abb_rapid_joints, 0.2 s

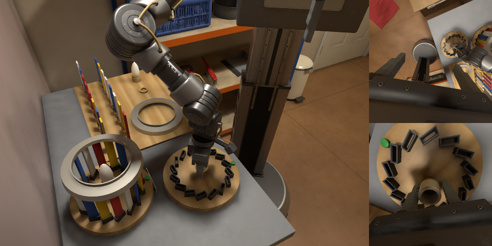R joints 76 29 -125 102 -50 -20 -106, 415 -241 65, 0 0 -100, 100 -9 0, 50. L joints 148 -6 -131 99 -32 50 -160, 457 -1 546, 0 0 -100, 0 -100 0, 110. Torso joints 933. Base. Camera 954 -221 759, -72 -10 -68, -14 99 0
T_ROB_R: MoveAbsJ [75.5,29.4,-125.2,101.8,-50.4,-20.5,-106.1], vmax, fine, tool0;
T_ROB_R: g_MoveTo 50.0;
T_ROB_L: MoveAbsJ [148.1,-6.2,-130.6,98.9,-32.4,50.3,-159.5], vmax, fine, tool0;
T_ROB_L: g_MoveTo 110.0;
Set_torso [933.3];
Set_base [0.0,0.0,0.0];

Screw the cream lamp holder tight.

T_ROB_R: MoveAbsJ [75.5,29.5,-125.2,101.8,-50.3,-20.5,-105.9], vmax, fine, tool0;
T_ROB_R: g_MoveTo 32.0;
Set_base [0.2,0.0,0.0];
